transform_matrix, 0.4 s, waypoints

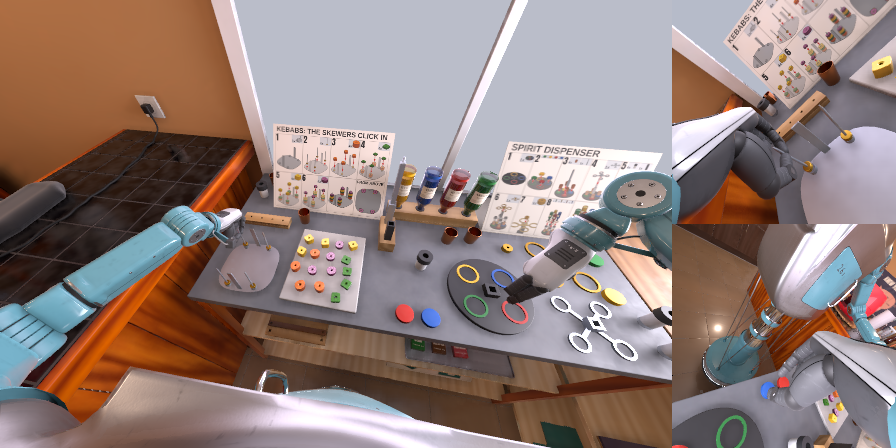R 347 -313 202, 0 0 -100, -59 81 0, 10, tips 15 29 124, 16 65 125, 6 44 74. L 502 375 69, 11 4 -99, -99 0 -11, 0, tips 18 -37 106, 19 -51 108, 7 -46 62. Base. Head 9 49. Camera 111 12 620, 65 10 -75, 15 -99 0
right matrix: -0.808 -0.590 0.001 0.347 -0.590 0.808 -0.001 -0.313 0.000 -0.001 -1.000 0.202; gripper: 0.010; thumb: 0.015 0.029 0.124; index: 0.016 0.065 0.125; middle: 0.006 0.044 0.074
left matrix: 0.005 -0.994 0.108 0.502 -0.999 -0.001 0.042 0.375 -0.042 -0.108 -0.993 0.069; gripper: 0.000; thumb: 0.018 -0.037 0.106; index: 0.019 -0.051 0.108; middle: 0.007 -0.046 0.062
base: 0.000 0.000 0.000
head: 0.149 0.849

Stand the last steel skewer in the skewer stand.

right thumb: 0.014 0.029 0.125; index: 0.015 0.065 0.126
left matrix: 0.005 -0.994 0.108 0.501 -0.999 -0.001 0.042 0.375 -0.042 -0.108 -0.993 0.067; thumb: 0.019 -0.046 0.101; index: 0.021 -0.042 0.102
head: 0.151 0.850
